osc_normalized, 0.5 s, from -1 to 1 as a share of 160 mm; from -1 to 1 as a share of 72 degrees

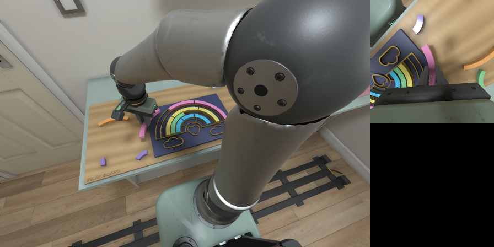R 360 178 871, 0 1 -100, 55 84 1, 15. Base. Head -17 55. Camera 1 129 1332, 55 -17 -82, -30 -96 0

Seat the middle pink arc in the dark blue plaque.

[0.009, -0.287, -0.025, -0.005, 0.002, 0.096, 1.00, 0.000, 0.000, 0.000, 0.000, 0.000]
